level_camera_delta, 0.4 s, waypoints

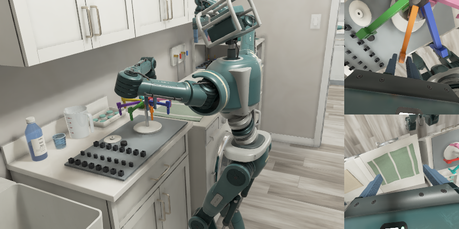R 150 262 1777, 0 100 0, -53 0 -85, 110. L -128 497 1341, -1 100 5, 95 0 30, 25. Base. Camera 680, -2 37 93, 100 6 0

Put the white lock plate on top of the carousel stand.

L498484500500498500501 B500500500
